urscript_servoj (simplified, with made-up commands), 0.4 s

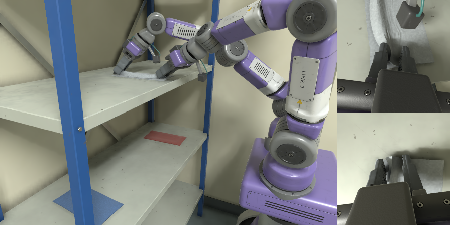R joints -30 54 9 35 -35 64 17, 656 89 1041, 62 19 -76, 29 -96 0, 30. L joints -8 -4 19 120 -58 25 49, 473 80 1041, 80 -19 -57, -24 -97 -1, 23. Torso joints 36. Camera 96 833 1179, 40 -86 -32, -90 -43 2
right: servoj([-0.5153, 0.9433, 0.1543, 0.6092, -0.6115, 1.1124, 0.2990])
right: rq_move(173)
left: servoj([-0.1310, -0.0627, 0.3244, 2.1012, -1.0172, 0.4277, 0.8473])
left: rq_move(193)
set_torso([0.036])

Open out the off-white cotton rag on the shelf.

right: servoj([-0.4931, 0.9332, 0.1619, 0.6086, -0.6000, 1.1131, 0.2789])
right: rq_move(232)
left: servoj([-0.1438, -0.0554, 0.3483, 2.1016, -1.0510, 0.4510, 0.9039])
left: rq_move(236)
